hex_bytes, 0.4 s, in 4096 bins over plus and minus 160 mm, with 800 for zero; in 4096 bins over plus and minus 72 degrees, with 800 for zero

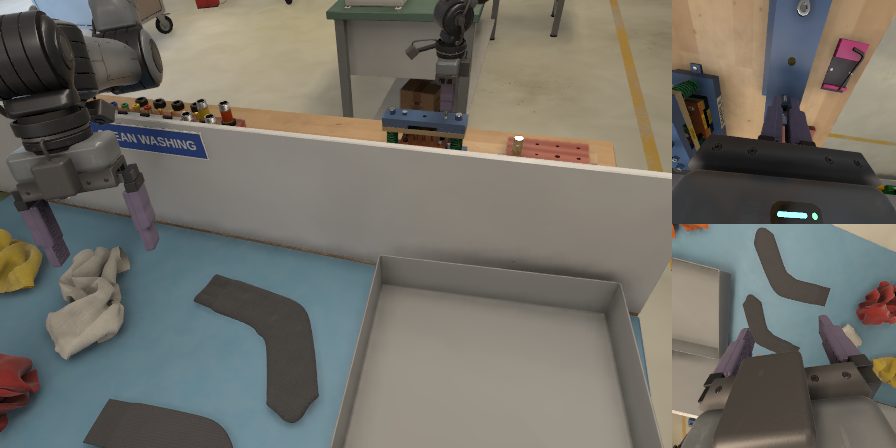R -300 342 376, 4 97 -24, -99 0 -16, 94. L 222 550 1031, 0 100 -1, 34 1 94, 11. Base. Camera 727, -6 66 75, 100 9 0

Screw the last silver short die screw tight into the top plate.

8008008008008008000008107FA8A67EE809800FFF800800800
